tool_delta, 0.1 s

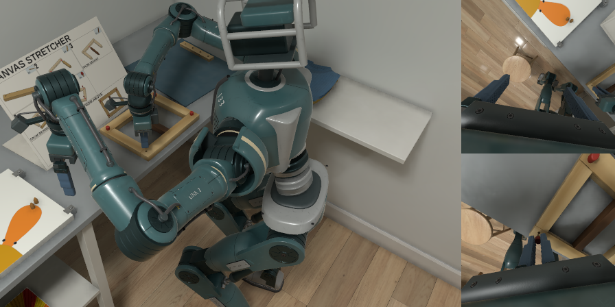R -201 910 953, 0 100 1, -19 0 98, 11. L -281 701 641, 0 100 -1, 6 1 100, 110. Base. Camera 1772, 4 70 71, 100 -6 0

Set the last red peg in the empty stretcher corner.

R500501502500500500489 L500500500 B500500500
